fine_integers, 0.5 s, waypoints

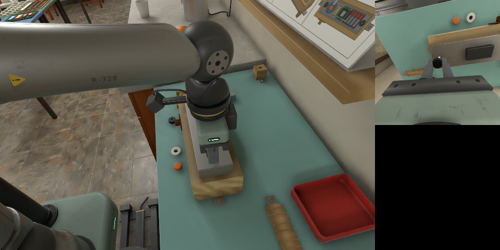R 462 95 159, 0 0 -100, 8 100 0, 22. Camera 423 -174 524, 0 70 -71, 98 -13 -13
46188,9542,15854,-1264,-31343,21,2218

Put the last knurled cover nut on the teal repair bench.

43668,4850,16358,-10609,-29565,-47,1227
